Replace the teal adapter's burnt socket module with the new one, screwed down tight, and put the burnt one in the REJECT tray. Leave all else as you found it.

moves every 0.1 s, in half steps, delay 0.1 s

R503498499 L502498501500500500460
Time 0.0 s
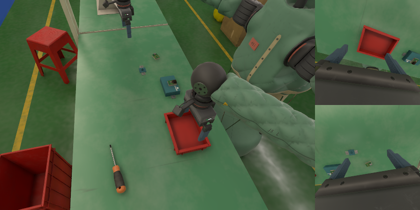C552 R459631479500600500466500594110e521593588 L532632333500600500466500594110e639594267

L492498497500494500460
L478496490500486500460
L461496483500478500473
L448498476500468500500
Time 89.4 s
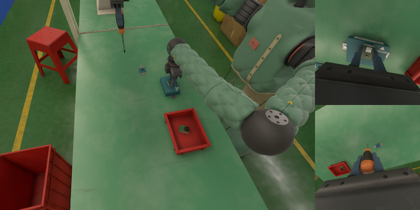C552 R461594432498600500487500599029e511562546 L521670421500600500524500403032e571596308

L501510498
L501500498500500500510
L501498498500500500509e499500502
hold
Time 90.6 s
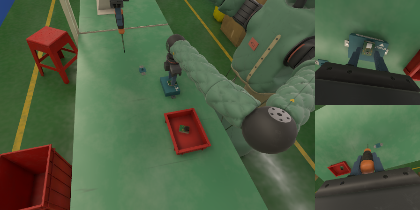C552 R461594432499600500487500599029e511562546 L520666421500600500524500403041e572593308

L503498499500500500476
hold
hold
hold
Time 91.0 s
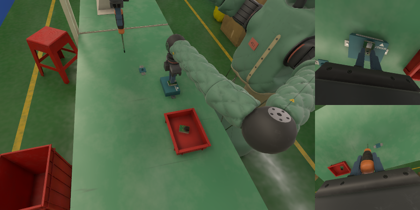C552 R461594432499600500487500599029e511563546 L520666421500600500524500403017e572593308

hold
L501502498
L501508498
L503510499
L503510499
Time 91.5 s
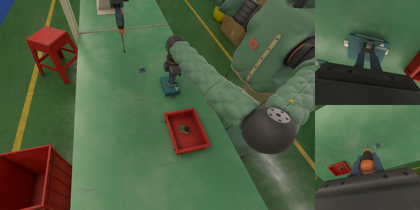C552 R461594432499600500487500599029e511563546 L520668421500600500524500403017e572594308

L503508499
L503510499
L503516499
L503520499
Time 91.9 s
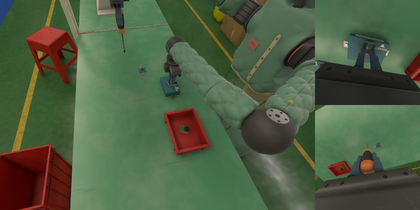C552 R461594432499600500487500599029e511563546 L520668421500600500524500403017e571595308

L503524499
L504528498
hold
hold
L503518499
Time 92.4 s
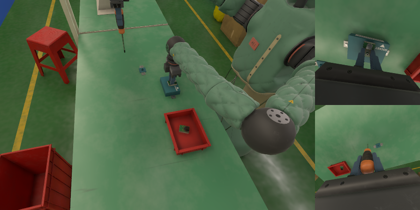C552 R461594432499600500487500599029e511563546 L520668421499600500524500403017e571595308

L503506499e497506501
L503498499e498498503
L503492499
hold
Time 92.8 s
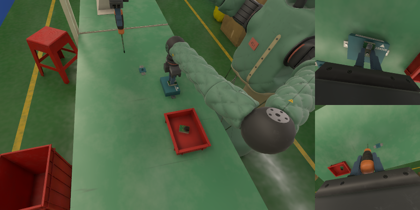C552 R460594432499600500487500599029e511563546 L520668421500600500524500403017e572594308

L504492498
hold
hold
hold
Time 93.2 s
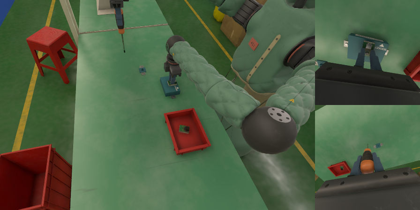C552 R461594432499600500487500599029e511562546 L520667421500600500524500403017e572593308

hold
L502498501
hold
L503500499
hold
L503498499
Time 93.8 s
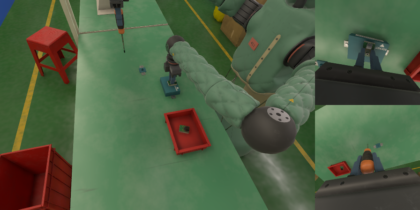C552 R461594432499600500487500599029e511562546 L520668421500600500524500403017e572593308

hold
L503496499500500500540
L503498499500500500540
L503498499500500500540
L501498498500500500523
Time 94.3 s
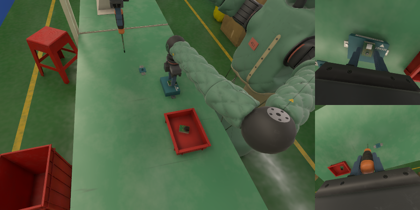C552 R461594432499600500487500599029e511562546 L520668421500600500524500403057e572593308

hold
hold
L503490499500498500500
L504474501501494498500
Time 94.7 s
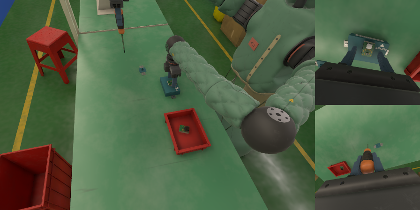C552 R461594432499600500487500599029e511562546 L520667421500600500525500403062e572593308

L505472496502486497500
L507482493504474491500
L508490491505468489500
L508494491506466487500
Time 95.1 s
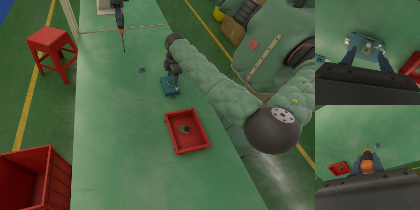C552 R461594432499600500487500599029e511562546 L521663420506600503541500409062e573593307

L508496491506466487500e507512490
L507496493506466487500
L507494493508468488500
L508496491510466490500
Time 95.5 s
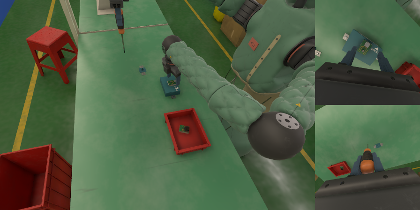C552 R461594432499600500487500599029e511562546 L522663419514598511563500422062e576594303

L508496491508466491500
L507496493510468492500e516518480
R514496497500496500500 L507498493511466491500e519516479
R536496493500486500500 L506498495511466491500
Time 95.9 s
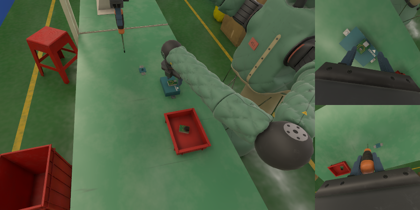C552 R462594432499600500486500599029e511562547 L524662417516596522581500441062e581597298

R558496489500476500500 L505496493512466494500
R576494485500468500500 L506494492513466495500
R586496482500464500500e496502495 L506496492513466495500
R586498482501464498500e497500493 L503496492512468496500
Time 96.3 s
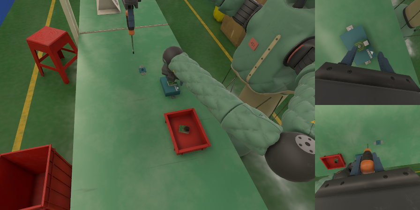C552 R476594429498600500464499593029e511562549 L524662416513593535593500463062e587600292

R587500483501462498500e496504492 L502496494512466496500
R587510483500462500500e493510493 L503498495514466497500
R585518483500464500500e491514492 L502496494514466497500
R581528485501464498500e488520489 L502496494514466497500
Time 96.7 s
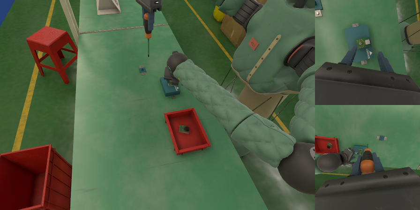C552 R495596425498600500440499580029e512562549 L525662414505589546599500488062e594603287

R575540486499462497500e485526490 L500496493514466500500
R567550488498462499500e484530489 L500498493513468502500
R558560489500464500500e482536487 L502498494513468502500
R553566490500464500500e480542486 L500498493513466502500
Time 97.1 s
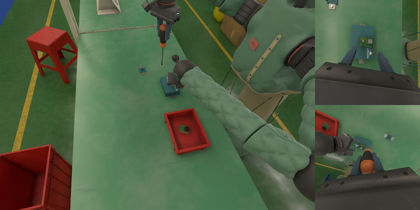C552 R509608422498600499420499560029e509567548 L524662413492583555599500514062e602605281

R545570492500464500500e480544486 L500498493513466502500
R541570494500464500500e480546486 L500500493512468504500
R532558496501472498500e484538489 L501500496509476504500
R523542499501480498500e488528489 L499500497508482503500
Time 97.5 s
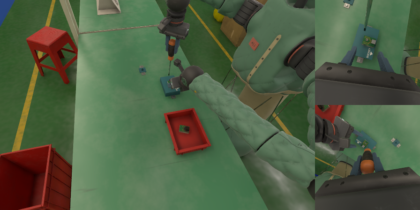C552 R518623421499600499407499537029e506575546 L524662411477578558593500536062e610606277

R513520499500488500500 L500498500504488501500
hold
hold
hold
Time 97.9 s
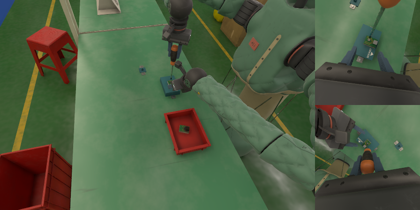C552 R519626420499600499405499532029e505576545 L524662411474577559591500541062e611606276

hold
L501498503
R499498504
L501498503
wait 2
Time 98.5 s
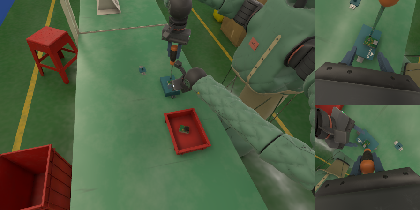C552 R519626421499600499405499533029e505577546 L524662411474577559591500541062e610606277

hold
R503506502498500499500
R503516502
R502516501
R502510501
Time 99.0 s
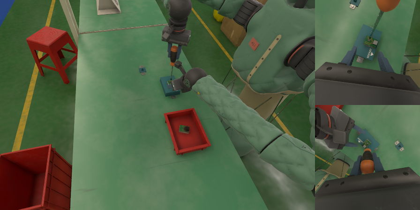C552 R519629421500600499405500533029e505579546 L524662411474577559591500541062e610606277

R502506501
R502506501500506500500
R502504501500544500500e499496497
R502504501500584500500
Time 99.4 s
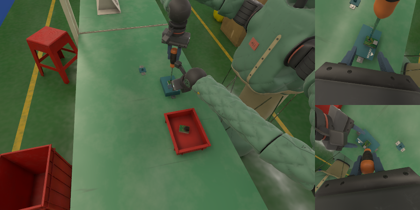C552 R519630421499600499407500538029e505578546 L524662411474577559591500541062e610606277

R500504500500604500500e505478496
R499504502500606500500
R501504503498608499500e507478497
R501504503500608500500
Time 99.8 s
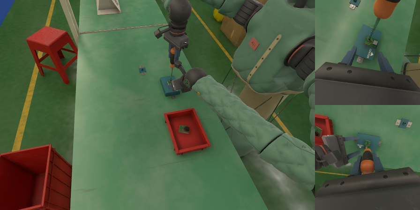C552 R519630421499600500458500591029e507572546 L524662411474577559591500541062e610606277

R502504501500608500500e507474493
R502504501500606500500
R502504504499608502500e509474494
R502504504499608502500
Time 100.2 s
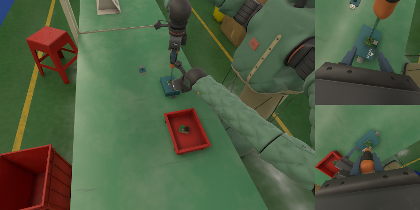C552 R519630421499600501535500594029e510564546 L524662411474577559591500541062e610606277

R502504501500608500500e508474491
R502504501500608500500
R502504501500608500500e511470491
R503504502499606502500
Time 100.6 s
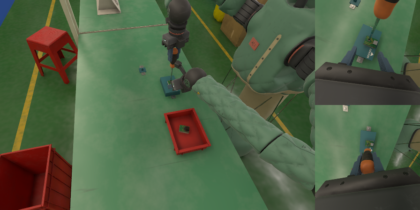C552 R519630421500600501592500540029e513557545 L524662411474577559591500541062e610606277

R503504502499606502500e514468490
R503504502500608500500
R501504503500608500500e515468486
R502504501500604500500
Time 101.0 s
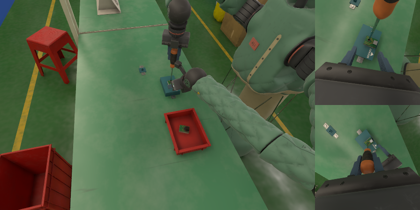C552 R519630421500600501593500463029e517549544 L524662411474577559591500541062e610606277

R503504502500608500500e519464484
R503504502500608500500
R503504502500606500500e520462482
R502504501500606500500
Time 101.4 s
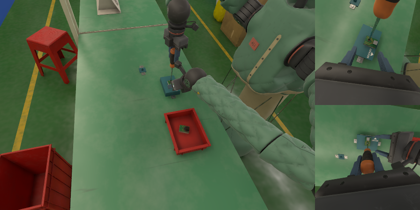C552 R519630421501600500539500408029e523539542 L524662411474577559591500541062e610606277

R502504501500608500500e525456474
R502502501500600500500
R503494502500560500500
R503484502500516500500
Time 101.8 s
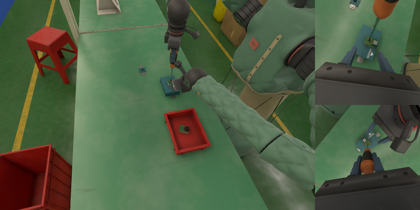C552 R519630421501600500467500406029e529530539 L524662411474577559591500541062e610606277

R501484503500462500500 L501498503499500502500
R501490503500418500500e465546508
R501496506500398500500e461554507
R502496504500396500500
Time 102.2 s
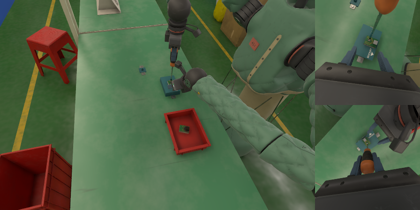C552 R519628421501600500504500400029e525536542 L524663411473577558591500541062e610606277

R501496503500396500500e463554504
R502496501500394500500
R502496501500394500500e469550503
R501498503500396500500
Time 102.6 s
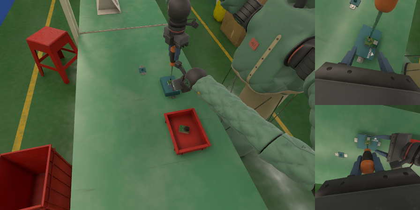C552 R519628421500600501574501432029e519546544 L524662411473577558591500541062e610606277

R501496503500394500500e473548501
R502496501498396499500
R502496501500394500500e476544500
R501498503500396500500
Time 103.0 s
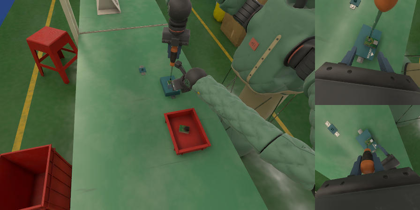C552 R519628421500600501600500506029e514555545 L524662411473577558591500541062e610606277

R502496501500396500500e478542497
R502496501500394500500
R502496501500396500500e481542496
R502498501500394500500e483540496
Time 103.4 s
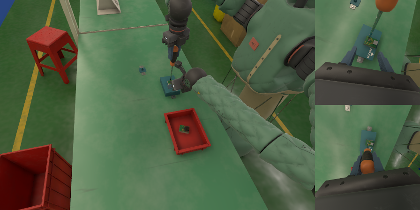C552 R519627421499600500566501575029e510563546 L524662411473577558591500541062e610606277

R502496501500394500500
R502496501500394500500e483540496
R502496501500394500500
R502496501500394500500e485538494
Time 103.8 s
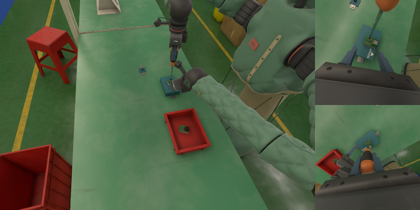C552 R519627421499600499493500600029e508571546 L524662411473577558591500541062e610606277

R502496501500394500500
R502494501500394500500e486536495
R503496502500396500500
R503496502500402500500e489532495
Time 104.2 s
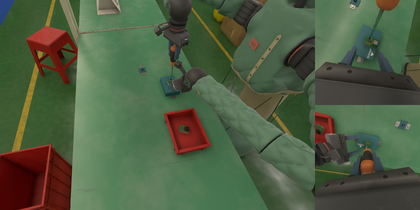C552 R519627421499600499424500565029e505577546 L524663411473577558591500541062e610606277

R502498501500438500500
R502496501500476500500
hold
hold
